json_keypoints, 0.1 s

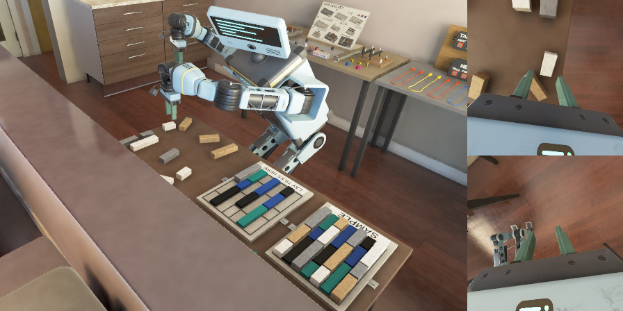R 364 -437 166, 0 1 -100, 0 -100 -1, 41. L 546 -66 74, 0 0 -100, 8 -100 0, 46. Base. Camera 996 1269 842, -42 -70 -58, -88 47 6
{"right": {"points": [363.8, -437.5, 286.0, 364.2, -406.6, 166.1, 364.2, -467.3, 165.8]}, "left": {"points": [546.1, -66.2, 193.8, 548.4, -98.8, 73.7, 543.4, -32.9, 73.9]}, "base": [0.0, 0.0, 0.000]}

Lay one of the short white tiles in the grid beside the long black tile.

{"right": {"points": [363.8, -437.3, 285.7, 364.2, -406.3, 165.9, 364.2, -467.0, 165.5]}, "left": {"points": [547.2, -69.2, 184.8, 550.1, -102.2, 64.8, 545.1, -36.3, 64.8]}}
